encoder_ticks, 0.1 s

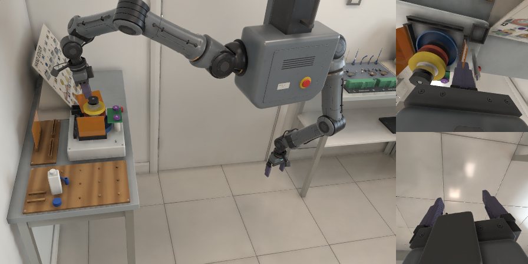R joints -22 10 -9 67 -8 -43 12, 170 -270 378, 0 0 -100, 11 -99 0, 94. L joints -4 122 -34 87 -55 45 -12, 295 670 963, -2 -19 -98, 98 -18 1, 2. Torso joints 347. Base. Camera -1006 815 1777, 71 -35 -61, -39 -92 8
1799,2166,1940,2812,1956,1554,2181,94,2003,3440,1664,3034,1418,2564,1909,2,347,0,0,2048

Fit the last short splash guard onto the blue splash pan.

1799,2166,1941,2812,1956,1554,2181,94,2039,3450,1650,3068,1419,2526,1927,0,347,0,0,2048
